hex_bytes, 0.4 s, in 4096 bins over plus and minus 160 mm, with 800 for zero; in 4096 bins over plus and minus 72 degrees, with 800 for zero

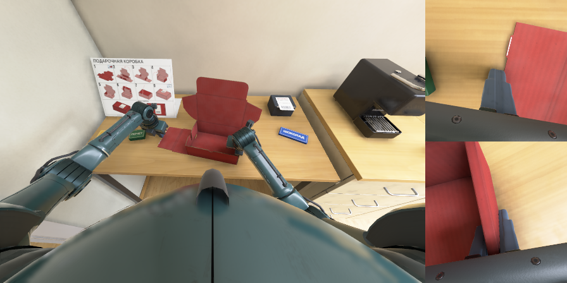R 125 548 392, 11 89 44, 97 1 -24, 9. L -266 558 481, 1 97 25, 97 5 -23, 0. Base. Head 0 52. Camera 1372, 0 79 62, 100 0 0

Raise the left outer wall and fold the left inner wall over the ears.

800800800800800800EE983580E7537388047FFFFF800800800800800
